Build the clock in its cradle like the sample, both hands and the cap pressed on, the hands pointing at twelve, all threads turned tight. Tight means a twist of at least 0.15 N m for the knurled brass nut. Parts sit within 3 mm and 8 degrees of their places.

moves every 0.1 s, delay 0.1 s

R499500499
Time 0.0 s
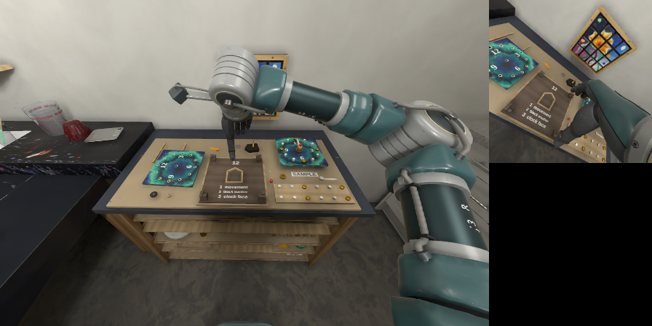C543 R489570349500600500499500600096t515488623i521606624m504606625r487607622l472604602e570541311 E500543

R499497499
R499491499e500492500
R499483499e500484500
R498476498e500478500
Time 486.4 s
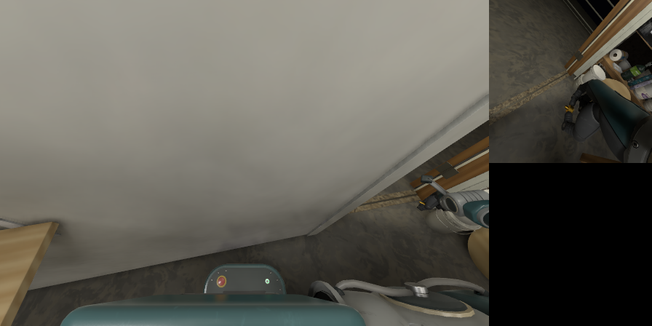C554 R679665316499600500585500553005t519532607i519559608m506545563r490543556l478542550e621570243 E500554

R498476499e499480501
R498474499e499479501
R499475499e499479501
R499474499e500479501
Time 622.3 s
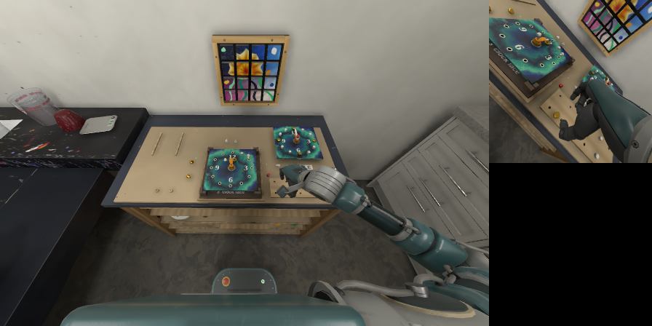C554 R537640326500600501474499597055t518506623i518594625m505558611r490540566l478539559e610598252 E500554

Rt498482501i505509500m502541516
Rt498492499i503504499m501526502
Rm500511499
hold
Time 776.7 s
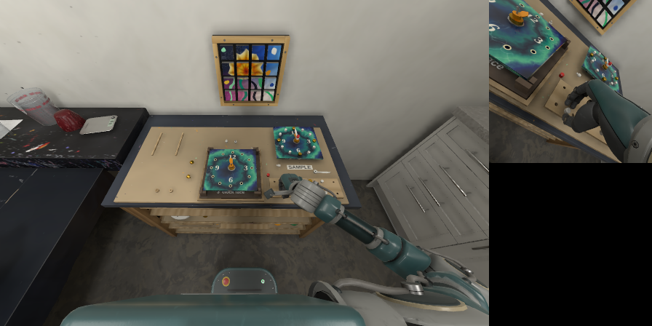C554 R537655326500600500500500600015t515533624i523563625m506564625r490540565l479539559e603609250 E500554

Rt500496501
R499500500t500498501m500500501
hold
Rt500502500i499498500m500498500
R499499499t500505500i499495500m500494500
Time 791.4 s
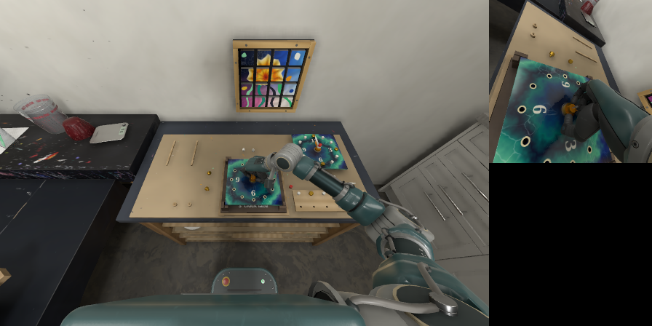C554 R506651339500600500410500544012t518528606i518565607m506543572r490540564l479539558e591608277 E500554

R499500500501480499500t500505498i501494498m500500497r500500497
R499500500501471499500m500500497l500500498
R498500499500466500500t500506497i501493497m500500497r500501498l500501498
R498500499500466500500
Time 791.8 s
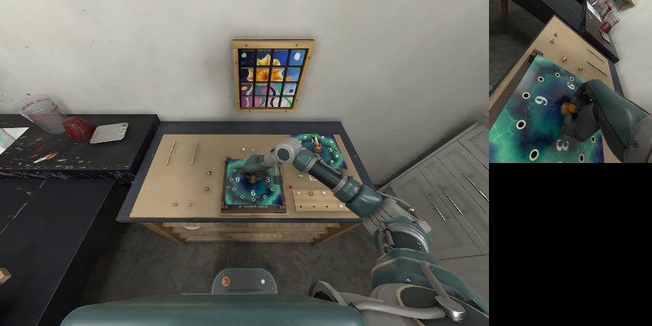C554 R506651340500600500401500515011t518528606i518565608m506544569r490540561l479539555e589606281 E500554

R498500499500466500500t500507497i501491497m500500497r500501498l500501498
R498500499500466500500
R498501499500465500500t501509496i502490496m500501498r500501498l500501498
R498501499500466500500
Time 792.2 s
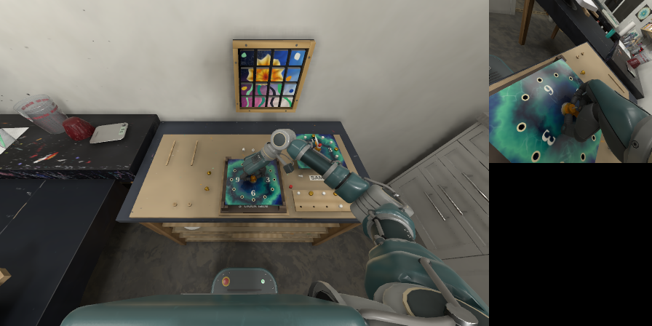C554 R505651339499600500408500462011t518528607i517565608m506544565r490541559l478541553e581603292 E500554

R498501499500472499500m500501498r500501498l500501498
R498501499500479499500
R498501499500488500500
Rm500500499r499501499
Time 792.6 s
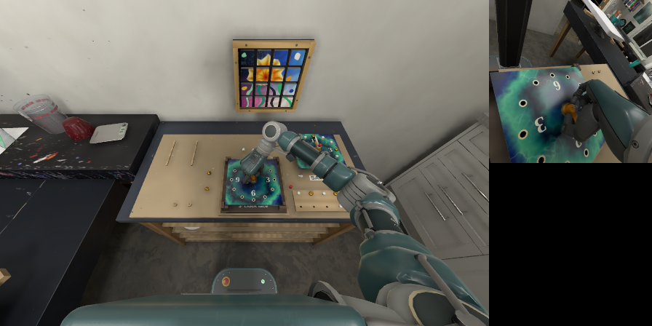C554 R505651339499600499424499435012t518528607i518565608m506545563r490542557l478542551e574601297 E500554

R499501499
R499501499501500499500
hold
hold
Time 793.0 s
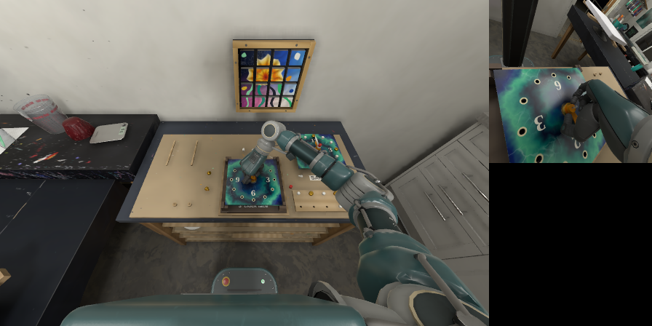C554 R505651339500600500425500434012t518528607i518565608m506545563r490543556l478542551e574601297 E500554

Rt500507497i501492497
R499501499500502500500t500502499i500497499
Rt500499500i500501500
R499501499500503500500t500498500
R499501499501507499500t500497500i500502500
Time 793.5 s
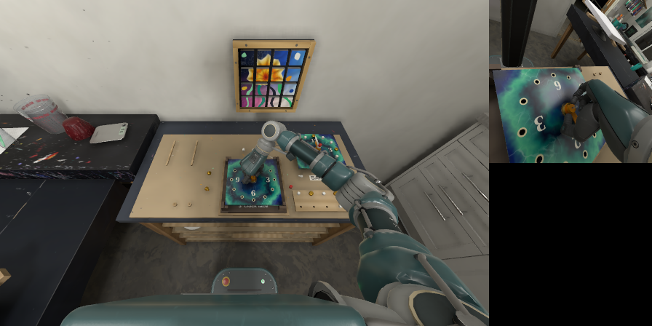C554 R505651339499600500424499435013t518527607i518565608m506545563r490543556l478542551e575601297 E500554

R500500499501514499500t500497500i500503500
R500500499500526500500t500497500i500504500
R501499500500537500500t499499500i499503500m500499504r500499502l500499501e525504478
R501499500500543500500m500498507r500498506l501498505
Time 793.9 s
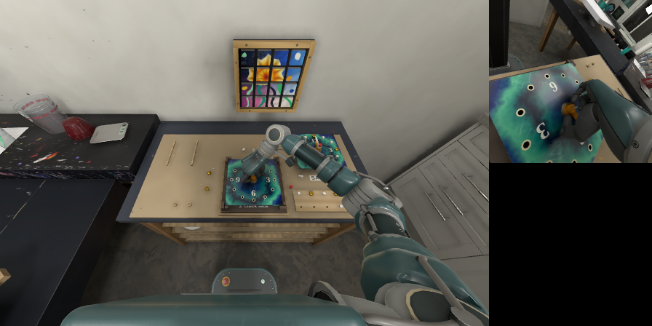C554 R505652339500600500410500457018t518523607i518569608m506545563r490543556l478542551e579603293 E500554

R500499499500544500500m500498507r500499504l500499503
R500500498500543501500m500500506r501497504l501499505
R500499498500542501500m500501504r500498504l501499504
R500499499500536500500m500501503r500499503l501499504
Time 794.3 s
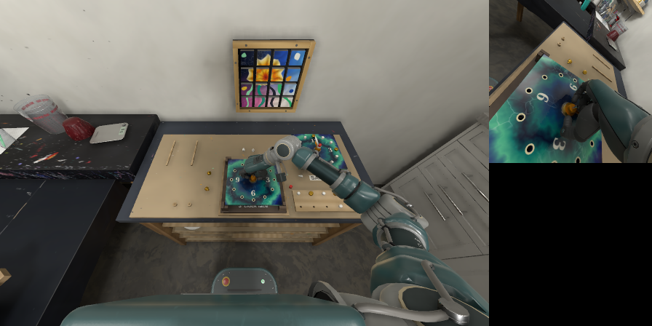C554 R506652339500600500403500525018t517524607i517570608m506543572r490539563l479539557e590605281 E500554

R499499499500527500500r500500502
R499500499500515500500m500500501r500501501
Rr500501501
R499500499500501500500
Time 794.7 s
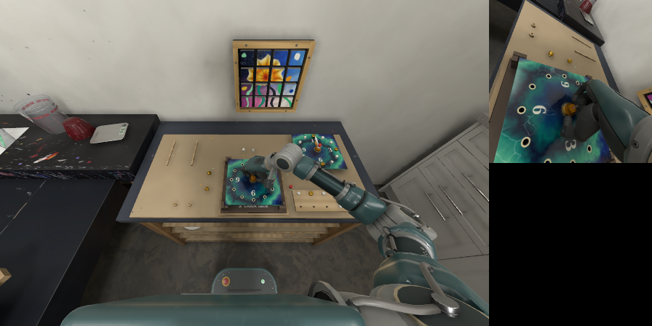C554 R506651340500600500413500548018t517524607i517570608m506544574r490540565l479539559e591607277 E500554

Rr500500501
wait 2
Rt501505500i501495500
R499500499500499500500
Rt500504500i500495500
R499500499500498500500t500501500i500500499
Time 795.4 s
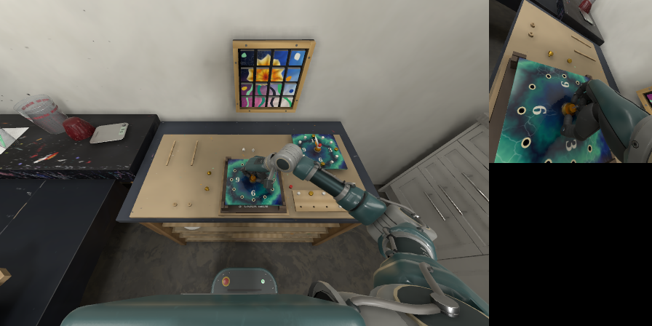C554 R506651340500600500412500548013t518527607i518566608m506544574r490540566l479539559e591607277 E500554

Rt499501498i500497498r500500499
R499500499500498500500t500502498i501495498m500500497r500500497l500500498
R499500499501495500500t500501499i501496499
R499500499501489499500t500503500i501495499m500500497r500500497l500500497
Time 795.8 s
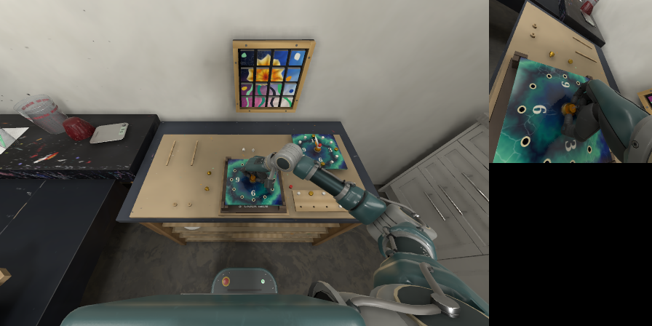C554 R506651340500600500411500546012t517527606i517565607m506544573r490540565l479539559e591607277 E500554

R499500499500480499500t500504499i501494498m500500497r500501498
R498500499500471500500i501493498m500500497r500501498l501501498
R498500499500467500500t500505498m500500497r500501498l501501498
R498501499500466500500t499506498i501492497r500501498
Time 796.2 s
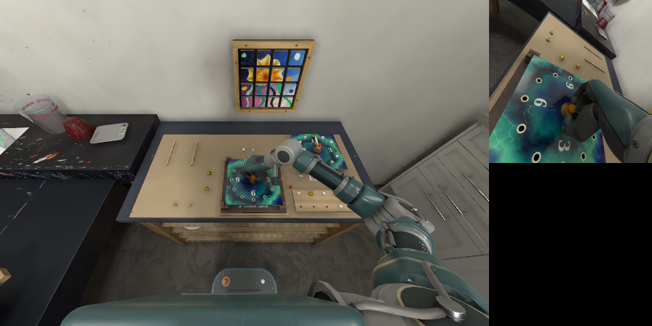C554 R506651340500600500402500521011t518528606i518565608m506544569r490541562l479539556e590605282 E500554

R498501499500465500500t499507497m500501498r500501498l500501498
R498501499500465500500i502491496m500501498r500501498
R498501499500466499500
R498501499500467499500t500509497i502490496m500500498r499501498l500501498
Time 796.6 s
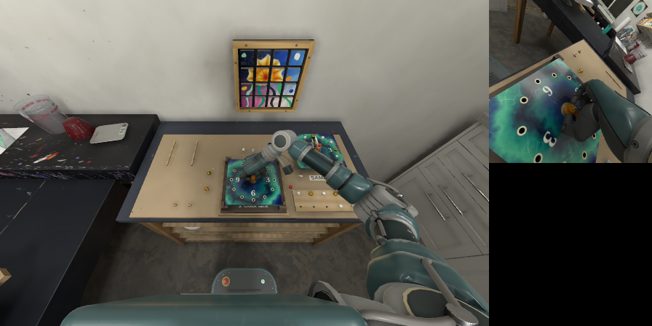C554 R505651340499600500404500473012t518528606i517565608m506544566r490542559l479541553e583603290 E500554

R498501499500471500500
R499501499500478500500
R499501499501488499500i502490495m500500498r500501498l500500499
hold
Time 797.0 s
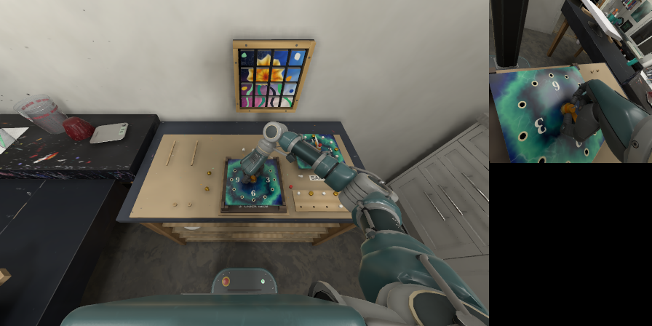C554 R505651339499600500424499435012t519528606i518565608m506544564r490543557l478542552e575600298 E500554

hold
R499501499500501500500t499507497i501492496
Rt499502499i500497499
R499501499500502500500t500499500i500501500m500500501
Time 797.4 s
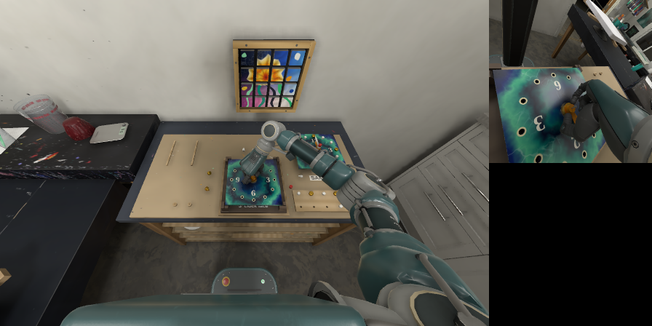C554 R505651339500600500425500434012t519528607i518565608m506545562r490543556l478542551e575600298 E500554

R499501499500503499500t500498500
R499501499500507499500t500497500i500502500
R500501499500514500500t500497500i500503500
R501500500500526500500t500496500i500504500
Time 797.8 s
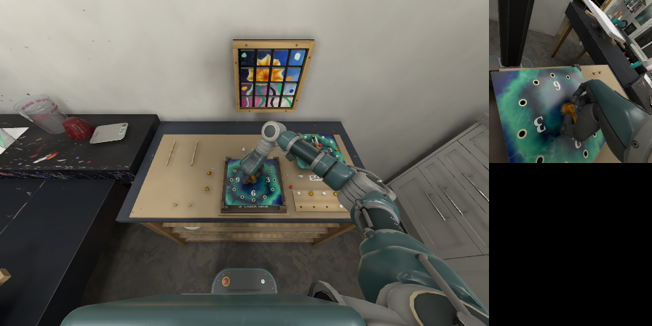C554 R505651339500600500422500438014t519526606i518566608m506545563r490543556l478542551e576601297 E500554

R501500500500537500500t499498500i499503500m500499502r500499502l500500501
R500499499501543500500t499500500m500499506r500497503l501497503
R500499499501544500500m500499507r500499505l501498505
R500499499500543500500t499501500m500500506r500499503l500499503e523502476
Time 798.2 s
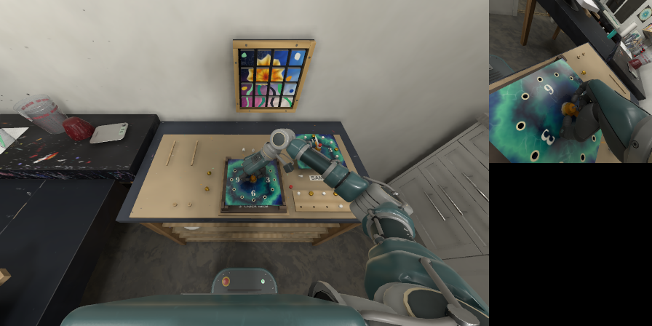C554 R506652339500600500401500487018t518523606i517570608m506543568r490541558l478540553e587604286 E500554

R500499499500542501500m500500505r500500502l500500502
R500499498500535501500r500500502l500500502
R500499498500527501500r500500502
R499500499500515500500r500500502
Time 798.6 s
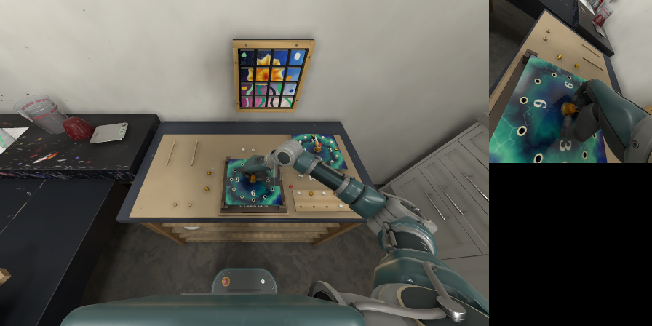C554 R506651340500600500408500540018t517524606i517570608m506543574r490541562l478539556e592605278 E500554

R499500499500506500500r500500502l501500502
Rr500500502
Rr500500502
Rl500500501
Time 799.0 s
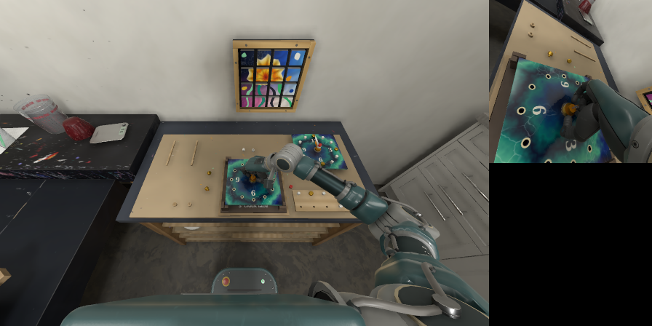C554 R506651340499600500412499548017t517524606i517570608m506543574r490541565l479539559e592606278 E500554

Rr500499501
Rt500503500i500497499
Rt500505500i500494499
R499500499500499499500
Ri500495500
R499500499500499500500t500498500i500499500
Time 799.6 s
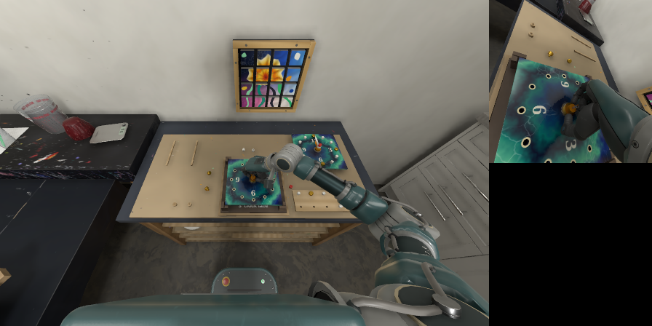C554 R506651340500600500412500548012t517528607i517566608m506543574r490540566l478539559e592606278 E500554

R499500499500499500500t500501498i501497498m500500499r500500499l500500499
R499500499500498500500t500503498i501496498m500500497r500500497l501500497
R499500499500494500500t500502499i501497499
R499500499500489500500t500503499i500495499m500500497r500500497
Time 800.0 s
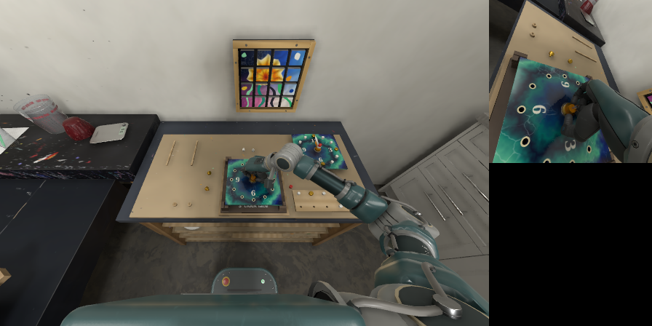C554 R506651340500600500411500546012t517527606i518565607m507543572r490540564l479539558e592606278 E500554

R498500499500480500500t500504499i501494498m500500497r500501498l500501498
R498500499500471500500t500505499i501493498r500501498
R498501499500466500500t500506498m500500498r500501498l500501498
R498501499500466500500i501492497m500501498r500501498
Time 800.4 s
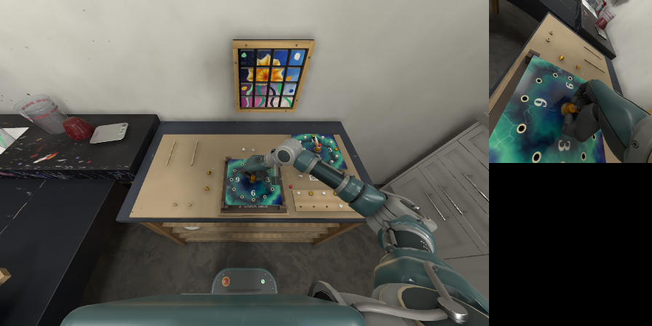C554 R506651340500600500401500515011t517528607i518565608m507543568r490541561l479540555e589603284 E500554

R498501499501466500500
R498501499501465499500t501508497i502491496m500501498r500501498l500500498
R498501499500465499500
R498501499500467499500t501509496i502490495m500500497r499501498l500501498
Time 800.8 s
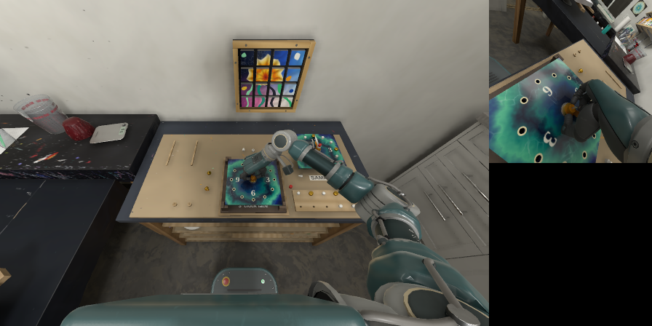C554 R505651340500600500404500473012t517528607i517565608m507544566r490542559l479541553e584602290 E500554

R498501499500472500500
R498501499500478500500
R499501499500488500500m500501499r500501498l500500499
hold
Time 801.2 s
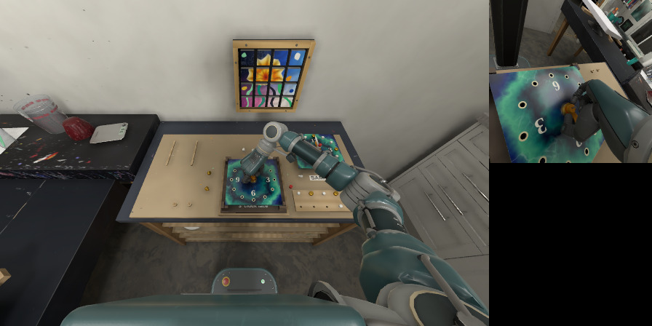C554 R505651339500600500422500437012t518528607i518565608m507544564r490543557l478542552e576600297 E500554

R499501499
R499501499500500499500
hold
hold
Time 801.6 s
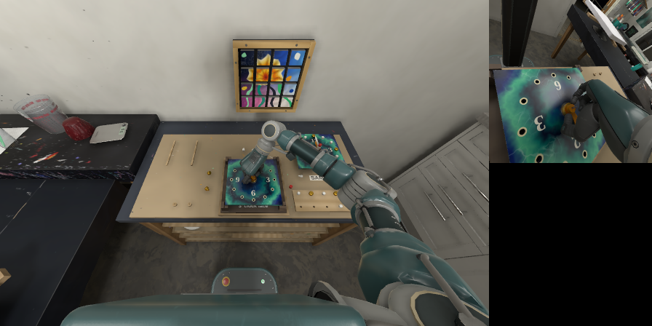C554 R505651339500600500425500434012t518528607i518565608m507545563r490543556l478542551e575600298 E500554

Rt500505498i501495498
R499501499500501500500t500501500i500499500
R499501499500502500500t500499500i500501500
R499501499500503500500t500498500i500502500
R499501499500507499500t500497500i500503500
R499500499500514499500t500496501i500503500
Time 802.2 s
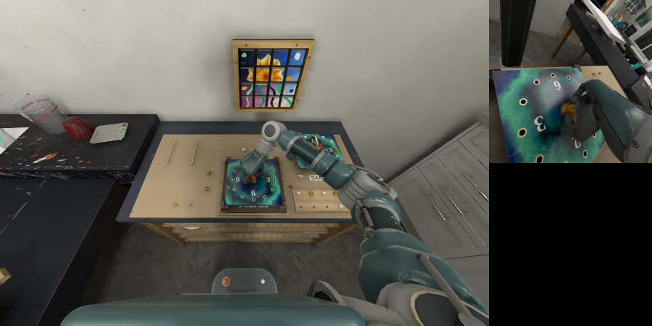C554 R505651339499600500423499436014t518527606i518566608m507545563r490543556l478542551e576600298 E500554

R500500499501526500500t499497500i499503500m500500501r500499501l500500501
R501499500501537500500t499499500m500499505r500498504l500499504
R502499499500542500500m500498507r500499503l500499503
R501499499500543500500m500498508r500498506l501498505e526502475
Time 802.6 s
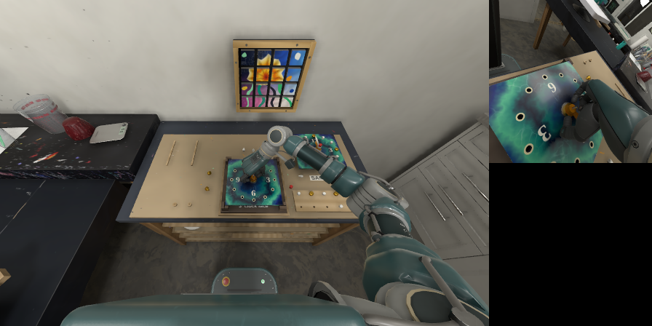C554 R506651339500600500404500472019t517523607i517570608m507544566r490542558l478541553e585602289 E500554

R500500499500543501500m500500506r500500504l501500503
R499500499500542501500r500500504l500501503
R499499498500536501500r500500502l500500502
R499499498500527500500m500500501r500500502
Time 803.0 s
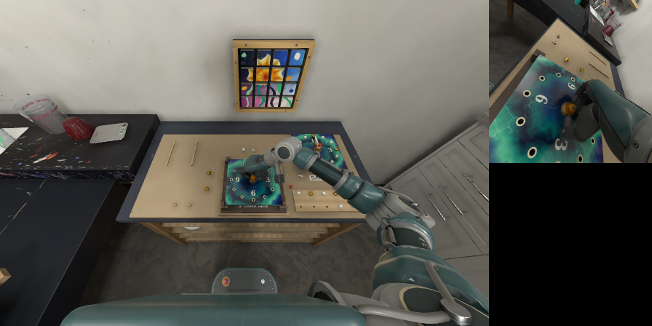C554 R506651340500600500403500524018t517523607i517570608m507544573r490541563l478540557e591603282 E500554

R499500499500515500500r500500502
R500500500500506500500r500499501l501500501
R500500499r500499501
Rl501499501
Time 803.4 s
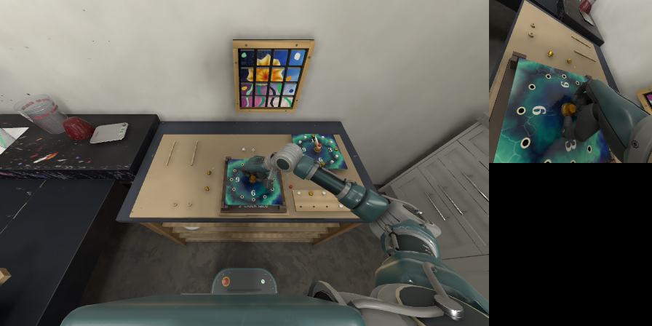C554 R506651340500600500413500548018t517523607i517570608m507544574r490540566l478540559e593605278 E500554

hold
hold
Rt501505500i501495500
R499500499500499500500
Ri501495500
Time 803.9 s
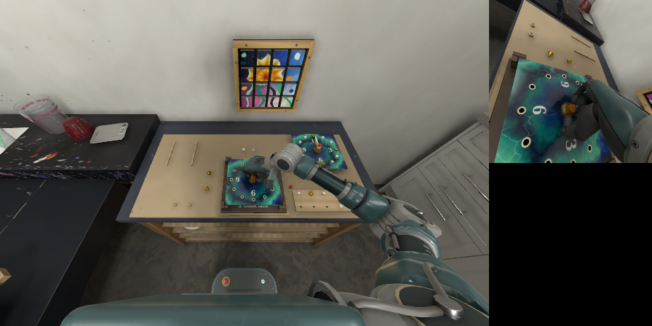C554 R506651339500600500412500548013t517527607i518567608m507544574r490540566l479539559e592605278 E500554

R499500499500499500500t500502500i500500499
R499500499500499499500t499499499i500498499
R499500499500498499500t500502498i501494498m500500498r500501498l500501498
R499499500500494500500t500506497i501491497m500500497r500500497l500500497
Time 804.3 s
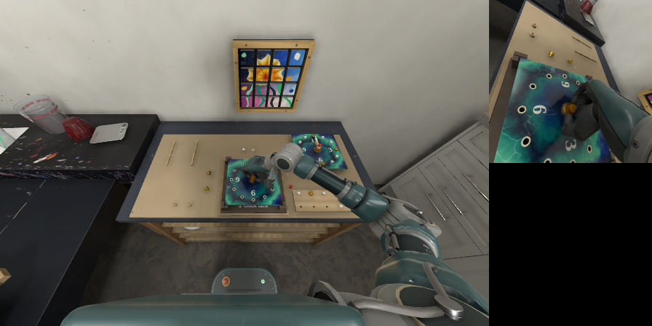C554 R506651339500600500412500547012t517527606i518566608m507544574r490540566l479539559e592605279 E500554

R499500499500489500500t501507497i502491496m500500497r500500497l501500497
R499500499501480500500t501509497i502489496m500500497r500500497l501500498
R499500499501471500500t500509497m500500497r500500497l501501498
R498500499500466500500m500500497r500500497l500500498
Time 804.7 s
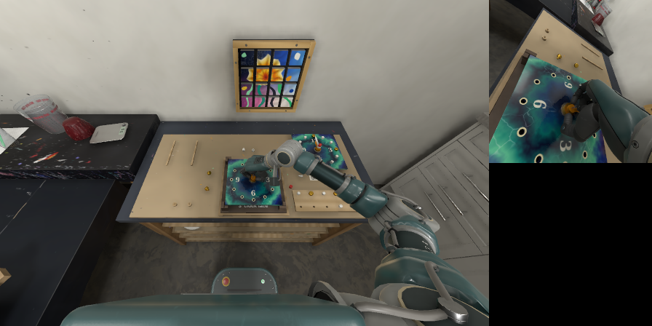C554 R506651340500600500402500521011t519528606i518565608m507544569r490540562l479540555e591603282 E500554

R498500499500466500500i502489495m500500497r500500497l500500498
R498501499500466500500m500500497l500500498
R498501499500465499500m500500497r500501497l500501498
R498501499500465499500
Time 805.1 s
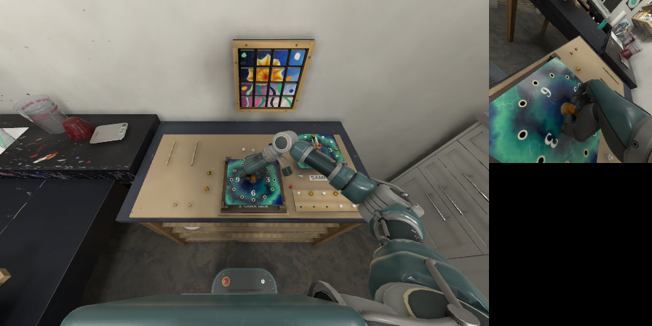C554 R505651340500600500404500473011t519528606i518565608m507544565r490540558l479540553e584601291 E500554

R498501499500467500500m500501498l500501499
R498501498500472500500m500501498r500501499l500501499
R499501499501478500500
R499501499501488499500
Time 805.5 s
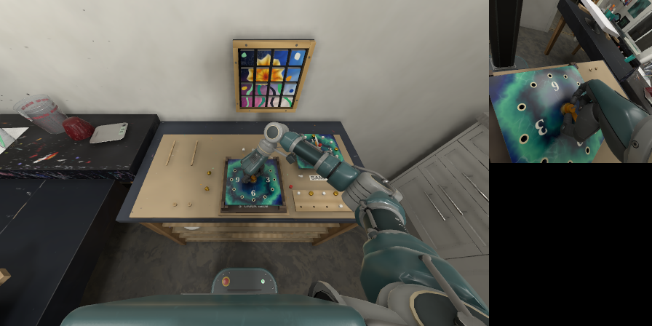C554 R505651339499600500422499437011t519528606i518565609m507545563r490541557l478541551e576599297 E500554

R499501499500496499500r499501499
hold
hold
Rt498506498i501492496
